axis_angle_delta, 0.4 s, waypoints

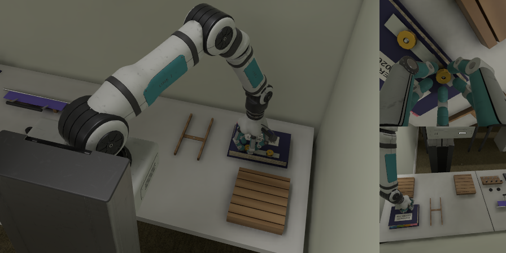R 562 -309 64, 0 0 -100, 6 100 0, 35, tips 0 -25 146, 24 -8 146, 15 20 146, -15 21 147, -24 -8 147. Base. Camera -487 -351 1135, 70 18 -69, 27 -96 2

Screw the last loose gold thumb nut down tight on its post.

position: 0.0 0.1 -0.8; rotation: -0.01 0.00 1.00 45.2; gripper: 3.5; thumb: 0.0 0.0 0.1; index: 0.1 0.0 0.1; middle: 0.0 0.0 0.0; ring: 0.0 0.0 0.0; little: 0.0 0.0 0.0
base: 0.0 0.0 0.0
